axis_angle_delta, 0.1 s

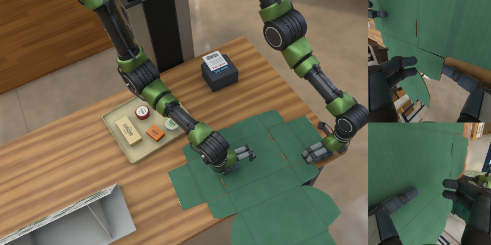R 526 18 27, 8 74 -67, 7 67 74, 43, tips 0 -29 129, 12 31 131, -12 31 131. L 636 214 22, -6 -67 -74, 7 74 -67, 44, tips 0 31 129, 12 -30 131, -12 -30 131. Base. Camera 940 -318 1141, -51 17 -84, 46 88 -10

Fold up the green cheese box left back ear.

right position: 0.0 0.0 -0.9; rotation: 0.95 -0.01 0.30 2.0; gripper: 5.6; thumb: 0.0 -1.5 0.4; index: 0.0 0.0 0.0; middle: 0.0 0.0 0.0
left position: 0.0 -0.7 -0.3; rotation: 0.59 0.68 0.43 0.1; gripper: 4.4; thumb: 0.0 0.1 0.0; index: 0.0 0.0 0.0; middle: 0.0 0.0 0.0
base: 0.0 0.0 0.0
